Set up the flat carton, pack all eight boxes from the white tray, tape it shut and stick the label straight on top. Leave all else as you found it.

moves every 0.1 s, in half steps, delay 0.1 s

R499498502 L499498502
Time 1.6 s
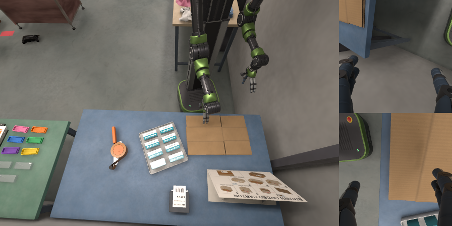C564 R555755371500600500515500401126t500425646i512574647m488574647e540668432 L649755428507588453487548587126t500575645i512426647m488426647e634680523

R499500497498498499500 L497498495500504500500
R501502492494494498500 L495496484503512499500
R502504482490484499500 L491492463505526497500
R501504471486476498500 L487486443508542496500
R502500463484468497500 L482482420508558494500
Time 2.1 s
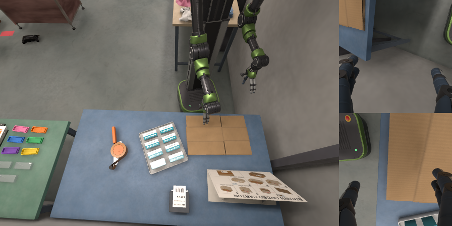C564 R556756369501600497520496402126t500425646i512574647m488574647e541668432 L648754424504589454496546589126t500575645i512426647m488426647e636682517

R502494456484460497500 L476478406511570493500
R501484458486456498500 L471474398511576493500
R500474462489454501500 L469470397509580490500
R501466466493454502500 L467468403508582490500
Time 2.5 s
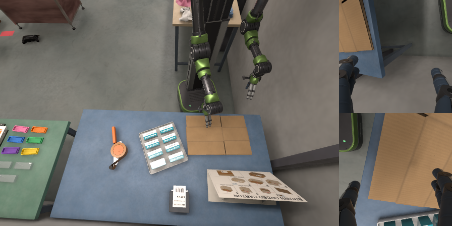C564 R556755361505599489543488410126t500425646i512574647m488574647e541667431 L643751408489591461534540585126t500575645i512426647m488426647e638683498

R500460468495452503500 L465468408504582487500
R499458470497452503500 L461466413501582485500
R497456470497454503500 L460466417498580487500
R497456470498454506500 L459466421498580487500
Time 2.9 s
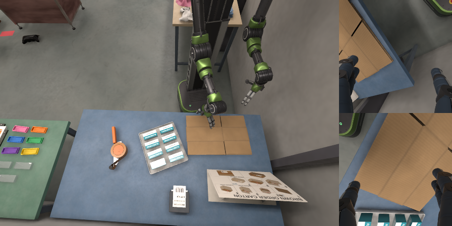C564 R556748355507599488566486427126t500425646i512574647m488574647e543666430 L637746391479594472574534559126t500575645i512426647m488426647e637682482

R499456470498454506500 L458466423499580485500
R499456470498454506500 L458464423497582484500
R501458471498454506500 L458464423497582482500
R500456468498454506500 L457462425497580482500
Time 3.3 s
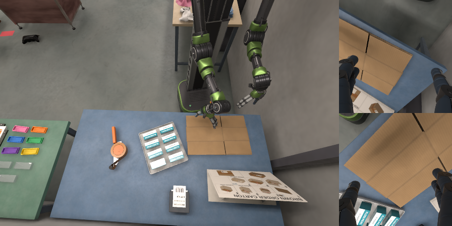C564 R556741350508599489584488448126t500425646i512574647m488574647e544665428 L630740377476595482595527516126t500575645i512426647m488426647e635678469

R501456471498452506500 L457462427497580482500
R499454470498454506500 L455460426496580482500
R501454471498454506500 L455462426496580482500
R501456471498456506500 L455462431496576482500
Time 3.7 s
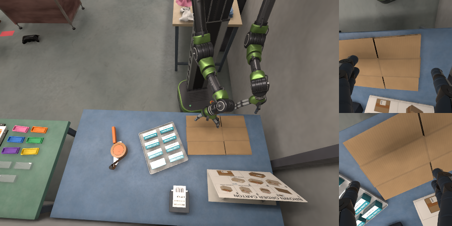C564 R556734344507599490596490474126t500425646i512574647m488574647e545664427 L622734364480598492593516468126t500575645i512426647m488426647e631674458

R502462475498460506500 L461466439497568482500
R500470481498468506500 L469472452498554487500
R500478487499478504500 L478478465497538491500
R500486494499486502500 L487486481497524495500
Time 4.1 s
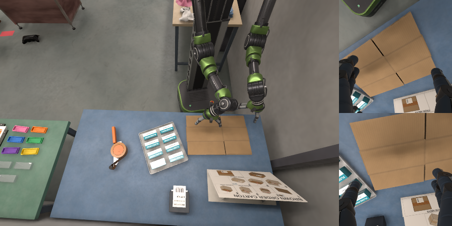C564 R556728339506599491600493497126t500425646i512574647m488574647e545663427 L616728353488599498575508435126t500575645i512426647m488426647e627669451

hold
hold
hold
hold
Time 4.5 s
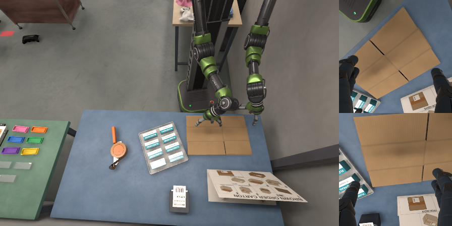C564 R556726338506599491600494501126t500425646i512574647m488574647e545663427 L615727352490599498570506429126t500575645i512426647m488426647e627669450

hold
hold
R501496504
L501496504
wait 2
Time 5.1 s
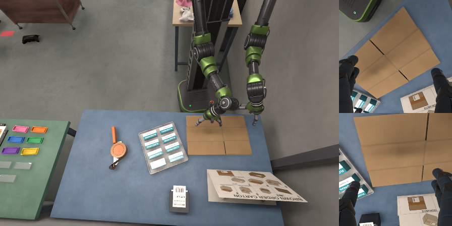C564 R556726339506599491600494501126t500425646i512574647m488574647e545663427 L615727352490599498570506429126t500575645i512426647m488426647e627669450

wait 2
R501502503 L499502502
R501510504e502508494 L499512502e500510494
R501524504e501524496 L499526502e500524494
R499540504e501540496 L501540503e499540496
